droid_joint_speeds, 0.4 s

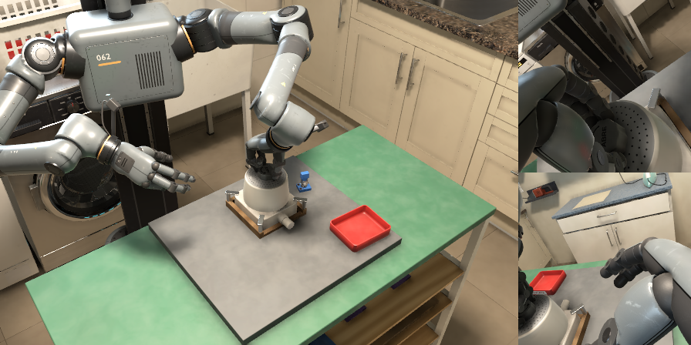R joints 39 49 -28 106 -98 50 -130, 536 22 224, -16 81 -57, 98 20 1, 88, tips 17 -5 124, 28 99 125, 6 99 125, -13 40 67. L joints 94 64 -90 83 137 -105 -124, 528 244 156, 1 -1 -100, 95 32 1, 35, tips 17 -22 124, 26 -72 125, 6 -74 125, -13 -41 66. Torso joints 636. Camera 1435 -117 945, -73 27 -63, 35 94 0

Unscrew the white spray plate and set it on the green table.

[0.00, 0.00, 0.00, 0.00, 0.00, 0.00, 0.00, 0.09, 0.000, 0.000, 0.000, 0.000, 0.000, 0.000, 0.000, 0.000, 0.000, 0.000, 0.000, 0.000, 0.02, 0.50, -0.10, 0.34, 0.30, 0.86, 1.18, 0.84, 0.010, -0.098, -0.043, -0.005, 0.062, -0.019, 0.000, 0.052, -0.022, 0.000, 0.000, -0.007, -0.002]
